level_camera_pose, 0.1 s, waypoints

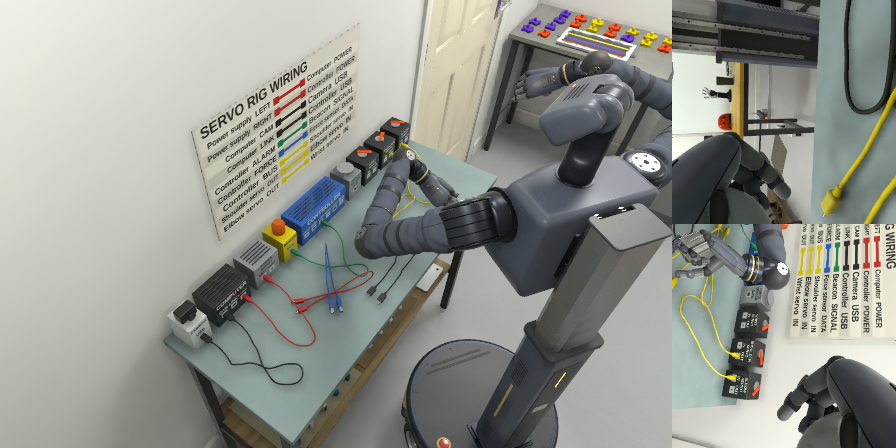R 560 831 1300, -19 74 64, -96 0 -28, 17, tips 15 25 124, 15 69 125, 6 43 74, -10 40 66, -22 39 60. L 360 1119 1125, 61 74 27, -41 0 91, 13, tips 14 -28 124, 15 -67 125, 7 -44 74, -10 -40 66, -21 -39 60. Base. Camera 1172, 0 73 68, 100 0 0
R640708575481574564404500472017t500500500i500500500m500500500r500500500l500500500 L590780531561574527459500591013t500500500i500500500m500500500r500500500l500500500 B500500500

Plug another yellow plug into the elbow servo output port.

R640708575481574564404500472016l500500499 L588788530561574528458500591013t499500500i501500501m500500499r500499499
